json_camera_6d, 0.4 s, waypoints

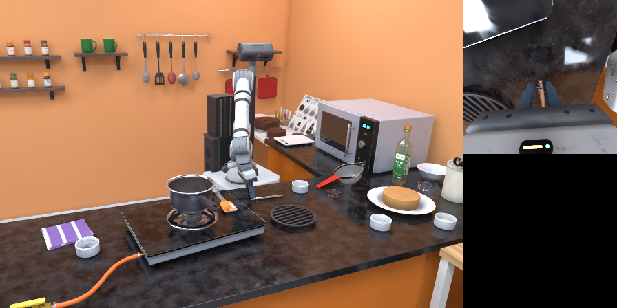R 84 169 1656, 20 91 38, -30 -31 90, 24. Base. Camera 740, 2 -94 -33
{"arm": {"position": [0.084, 0.169, 1.656], "rotation": [-0.932, 0.293, -0.212, -0.302, -0.308, 0.902], "gripper": 0.024}, "base": [0.000, 0.000, 0.000]}

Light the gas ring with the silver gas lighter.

{"arm": {"position": [0.084, 0.194, 1.665], "rotation": [-0.932, 0.293, -0.211, -0.301, -0.307, 0.903], "gripper": 0.024}, "base": [0.000, 0.000, 0.000]}
